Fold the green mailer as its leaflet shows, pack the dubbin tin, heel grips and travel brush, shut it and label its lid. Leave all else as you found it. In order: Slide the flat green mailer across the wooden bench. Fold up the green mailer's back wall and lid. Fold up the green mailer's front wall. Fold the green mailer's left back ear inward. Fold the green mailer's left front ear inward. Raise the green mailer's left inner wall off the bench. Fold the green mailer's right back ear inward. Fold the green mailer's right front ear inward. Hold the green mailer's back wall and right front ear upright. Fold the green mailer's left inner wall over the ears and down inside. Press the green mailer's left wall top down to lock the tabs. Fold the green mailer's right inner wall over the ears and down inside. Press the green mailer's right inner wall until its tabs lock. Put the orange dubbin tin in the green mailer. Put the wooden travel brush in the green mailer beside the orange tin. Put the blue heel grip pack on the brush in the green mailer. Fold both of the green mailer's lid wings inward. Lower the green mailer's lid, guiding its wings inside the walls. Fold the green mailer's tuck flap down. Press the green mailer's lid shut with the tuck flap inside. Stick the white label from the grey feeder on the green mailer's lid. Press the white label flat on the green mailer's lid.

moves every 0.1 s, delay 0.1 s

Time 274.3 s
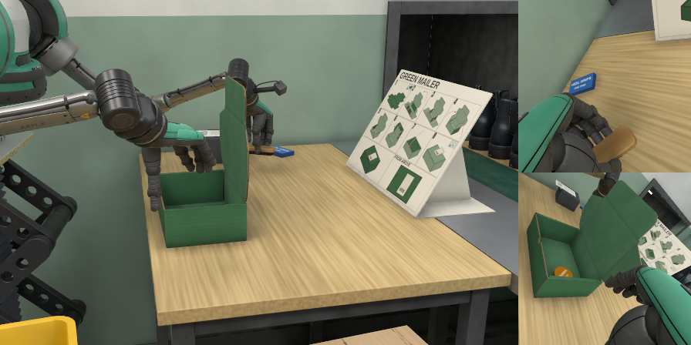C517 R466576476510597524541475588096t515488623i521606624m504607625r487607621l473601604e373544425 L499596621500600500456500410025t515474624i521434625m503435626r487436622l472439609e412571623

L445491472500527501500
L448490466499528501500e462512522
L452490460499529501500e470507518
L457491455500529501500
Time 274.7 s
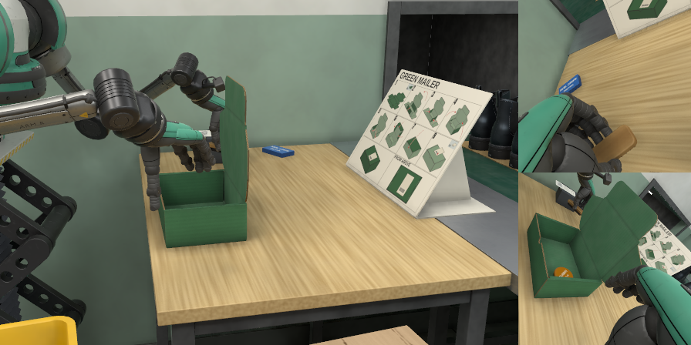C517 R466575476510597524541474588096t515488623i521606624m504607625r487607621l473601604e373544425 L476591609501600500424501435025t515474624i521434625m503435626r487436622l472439609e393579633

L466492449500529501500
L474493444499529501500
L483495440499529501500
L491497439500528501500
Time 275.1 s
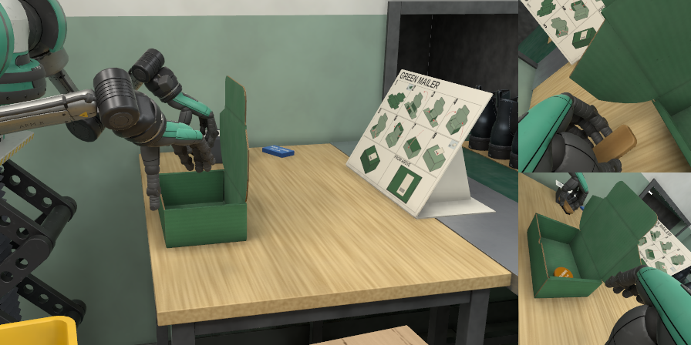C517 R466575476510597523541475588096t515488623i521606624m504607625r487607621l473601604e373544425 L463588587500600500404500471025t515474624i521434625m503435626r487436622l472439609e388581635

L498499437500527500500
L504501437499526500500e522498477
L509503438499525500500e524495475
L513505439499524500500e524494473
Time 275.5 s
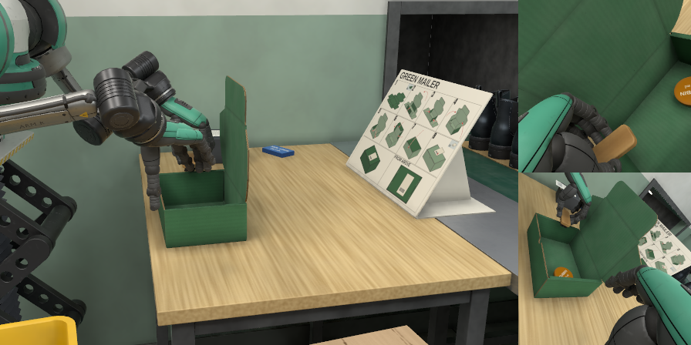C517 R466575476510597523541475588096t515488623i521606624m504607625r487607621l473601604e373544425 L463589561500600501400500509025t515474624i521434625m503435626r487436622l472439609e395581626

L510517456499517500500
L505533480t498483495m501507497
L501542496
L499542501
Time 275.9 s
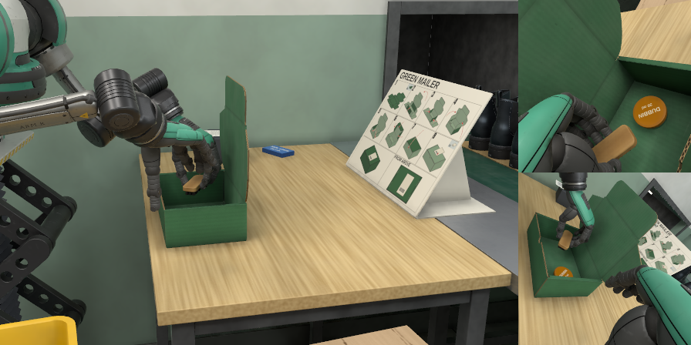C517 R466576476510597523541475588096t515488623i521606624m504607625r487607621l473601604e373544425 L467598546499600501404499528025t515475624i521434625m504435625r487436622l472439609e400581618

L499533501
L500521500
L500511500
hold
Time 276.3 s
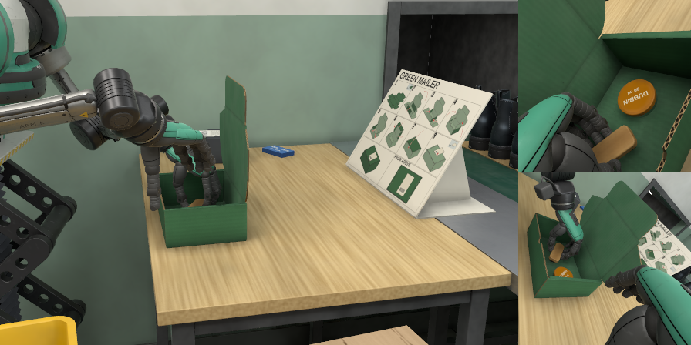C517 R466575476510597523541475588096t515488623i521606624m504607625r487607621l473601604e373544425 L466611546500600500404500528025t514475624i521435625m504435625r487436622l472439609e395583620

hold
hold
L500500500500501500500t499488498i500505499m500504499r500502499
Lt500497500i500501500m500501500r500501500
Lt500501500i500499500m500499500r500499500l500499500
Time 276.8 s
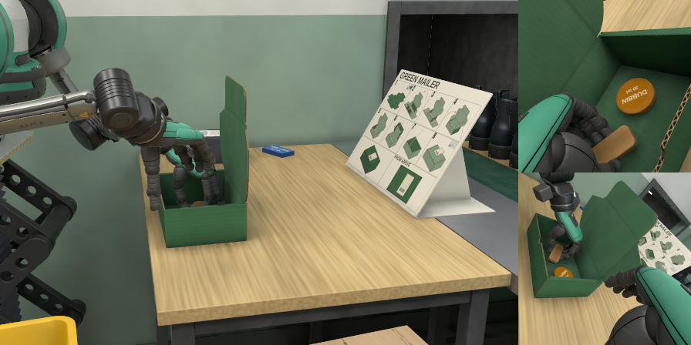C517 R466575476510597523541475588096t515488623i521606624m504607625r487607621l473601604e373544425 L466611546500600500404500529025t514475624i521434625m504435625r487436622l472439609e394583620

Lt500501500i500499500m500499500r500498500l500498500
Lt500501500i500498500m500498500r500498500l500497500
Lt500502500i500497500m500497500r500497500l500497500
Lt500506500i500493500m500492500r500491500l500491500
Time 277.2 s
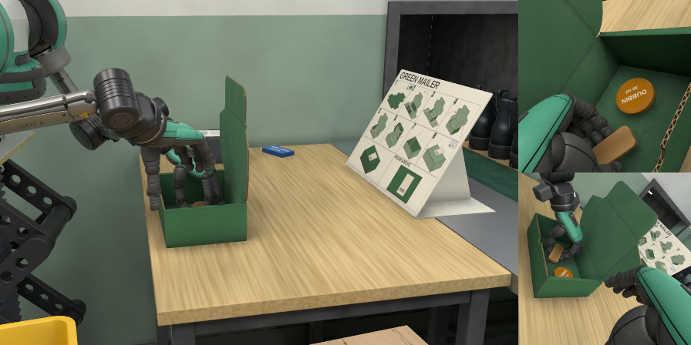C517 R466575476510597523541475588096t515488623i521606624m504607625r487607621l473601604e373544425 L466611546500600500404500529029t515477625i521433626m504433626r487434622l472437609e394583621

Lt500511500i500488500m500487500r500488500l498482500
Lt500514500i500485500m500484500r501487500l500479500
Lt500516500i500483500m500483500r500485500l500481498
Lr500485499l502489498
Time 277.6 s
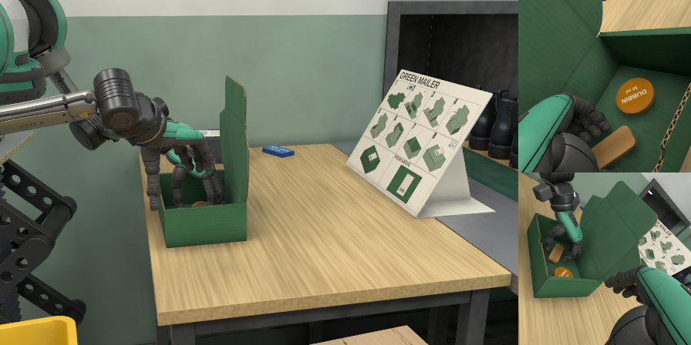C517 R466575476510597523541475588096t515488623i521606624m504607625r487607621l473601604e373544425 L466611546500600500404500529053t514488625i521420626m504420626r487422622l471418610e394583621

Lm500494499l501494498
hold
Lm500499500r500499500
L500498500
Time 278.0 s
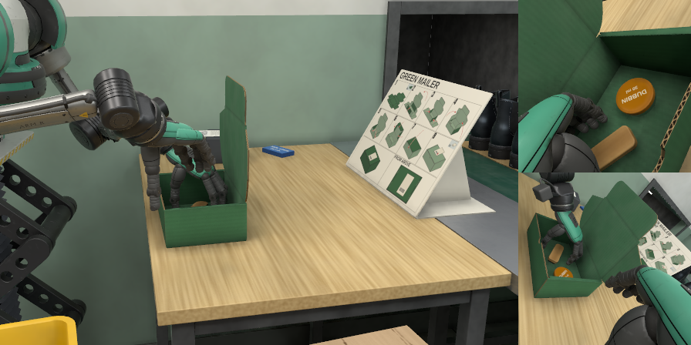C517 R466575476510597523541475588096t515488623i521606624m504607625r487607621l473601604e373544425 L466611546500600500404500529076t514499625i521408626m504408625r487407621l472407608e394583621

L500494500
L500486500
L500473500
L500462500
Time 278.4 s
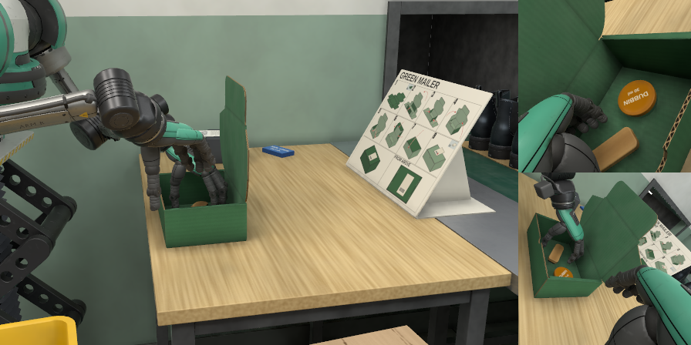C517 R466575476510597523541475588096t515488623i521606624m504607625r487607621l473601604e373544425 L466609546500600500404500529076t514499625i521408626m504408626r487407621l473408608e395583620

L500456500
L498459507
L491477529e498496521
L484494549500499500500e480499541
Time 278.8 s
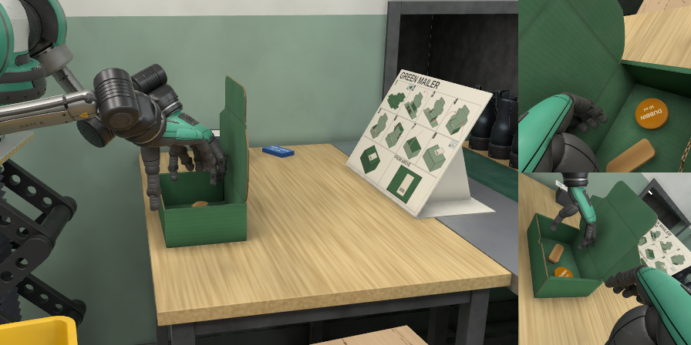C517 R466575476510597524541475588096t515488623i521606624m504607625r487607621l473601604e373544425 L466592547500600500404500529076t514499625i521408626m504408626r487407621l473408608e400580618

L482501559500498500500e469498548
L484501560500497501500
L488500560500495501500
L493500560500492501500
